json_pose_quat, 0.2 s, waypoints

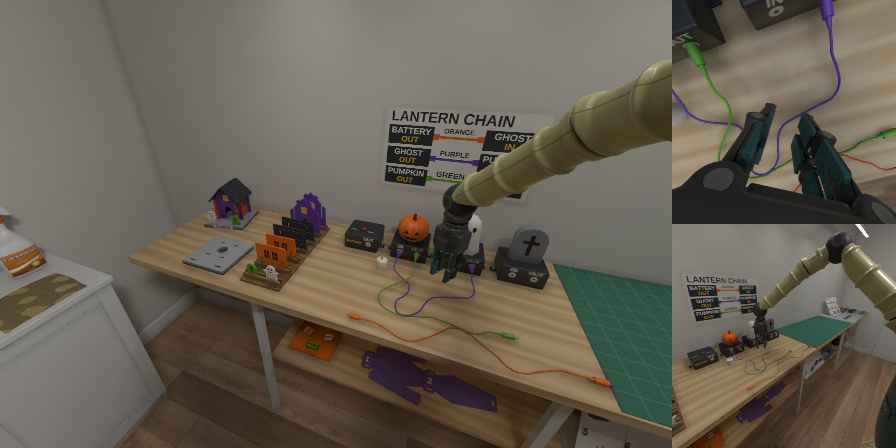R 815 -233 90, 1 0 -100, -76 -65 0, 32. Base. Camera 140 11 613, 86 10 -49, 12 -99 0
{"arm": {"position": [0.815, -0.233, 0.090], "rotation": [0.000, -0.908, 0.419, -0.005], "gripper": 0.032}, "base": [0.000, 0.000, 0.000]}

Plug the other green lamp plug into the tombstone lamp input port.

{"arm": {"position": [0.773, -0.266, 0.091], "rotation": [-0.003, -0.829, 0.559, -0.001]}}
